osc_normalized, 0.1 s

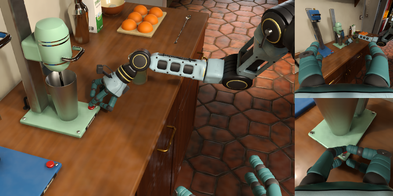R 463 -588 32, 75 -13 -65, -17 -99 0, 0, tips 3 2 132, 19 13 106, -19 13 106, -19 -13 106. L 454 38 346, 3 -100 -8, -100 -3 -7, 112, tips 19 66 131, 19 -66 131, -19 -66 131, -19 66 131. Camera 678 253 755, -34 -69 -64, -89 45 0

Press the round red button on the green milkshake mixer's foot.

[0.001, 0.000, 0.037, 0.000, 0.000, 0.000, 1.00, 0.000, 0.000, 0.000, 0.000, 0.000, 0.000, 0.000, 0.000, 0.000, 0.000, 0.000, 0.000, 0.001, -0.002, -0.001, 0.000, 0.000, 0.000, -1.00, 0.000, 0.000, 0.000, 0.000, 0.000, 0.000, 0.000, 0.000, 0.000, 0.000, 0.000, 0.000]
